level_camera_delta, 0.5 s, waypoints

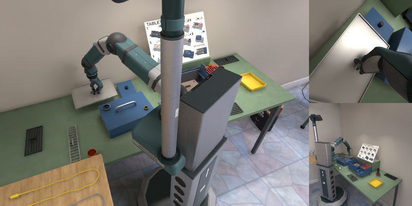R -437 865 1017, -58 80 -16, 77 60 22, 0, tips 38 62 113, 21 49 122, 5 41 112. Base. Camera 960, -2 69 72, 100 3 0

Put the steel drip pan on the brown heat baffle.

R608441502498503498500t477495504i501497498m500500500 B500500500
